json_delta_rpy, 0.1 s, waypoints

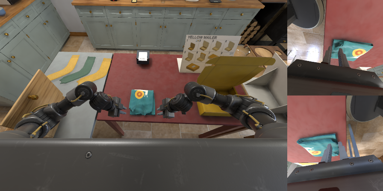R 372 -101 91, 13 41 -90, -99 2 -14, 22. L 378 126 92, 12 -42 -90, 99 -2 14, 21. Base. Head 0 60. Camera 117 0 745, 50 0 -87, 0 -100 0

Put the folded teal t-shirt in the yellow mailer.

{"right": {"position": {"x": 20.1, "y": 10.0, "z": 0.1}, "rotation": {"roll": 0.0, "pitch": 0.1, "yaw": -0.5}, "grip": 0.25}, "left": {"position": {"x": 19.9, "y": -10.1, "z": 0.1}, "rotation": {"roll": 0.3, "pitch": 0.2, "yaw": 0.3}, "grip": 0.24}, "base": {"forward": 0.1, "left": 0.0, "turn_left": 0.0}, "head": {"pan": 0.1, "tilt": 0.0}}
